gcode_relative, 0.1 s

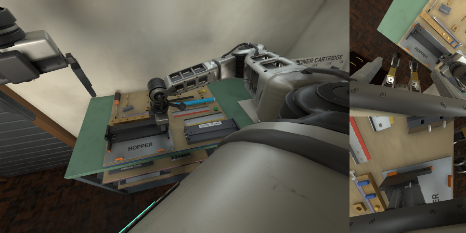R 374 -188 50, 0 0 -100, -90 43 0, 17. L 402 38 317, 0 0 -100, 0 -100 0, 110. Base. Head -38 51. Camera 100 -46 499, 50 -38 -78, -61 -79 0

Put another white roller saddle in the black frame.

T1 G91 G1 X-0.2 Y0.0 Z4.9
